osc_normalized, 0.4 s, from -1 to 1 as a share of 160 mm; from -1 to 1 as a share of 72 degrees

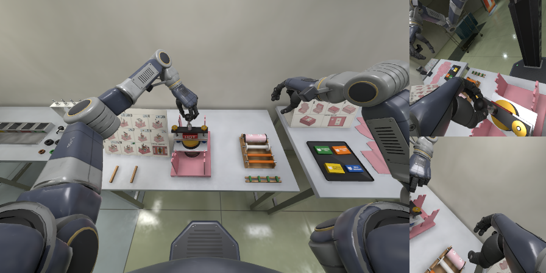R 502 -271 1192, 25 7 -97, 93 25 26, 43, tips 14 18 125, 24 75 125, 6 76 125, -10 40 66, -21 39 60. L 569 76 1068, 2 -2 -100, 55 83 0, 22, tips 22 -28 124, 25 -65 125, 5 -65 125, -10 -43 56, -22 -42 51. Base. Head 0 52. Camera 110 -1 1508, 61 0 -79, 0 -100 0

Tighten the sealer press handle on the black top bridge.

[0.000, 0.000, 0.000, 0.000, 0.000, 0.000, 0.10, 0.000, 0.000, 0.000, 0.000, 0.000, 0.000, 0.000, 0.000, 0.000, 0.000, 0.000, 0.000, 0.000, 0.000, 0.000, -0.003, 0.003, 0.004, 0.001, 0.001, 0.179, 0.28, -0.012, 0.054, 0.002, 0.006, -0.045, 0.000, -0.001, -0.061, 0.001, 0.001, 0.008, 0.013, -0.002, 0.006, 0.007, 0.000, 0.000, 0.000, 0.000, 0.000]
